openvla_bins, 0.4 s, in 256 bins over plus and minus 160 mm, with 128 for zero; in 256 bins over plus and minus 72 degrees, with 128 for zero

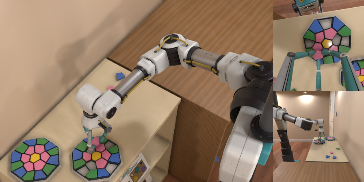R -165 202 1596, -2 62 79, -96 22 -19, 26, tips 0 -20 199, 16 9 199, -17 10 199. Base. Camera 1418, 1 -62 -78

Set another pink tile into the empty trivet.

121 137 122 128 126 124 16 128 128 128 128 128 128 128 128 128 128 128 128
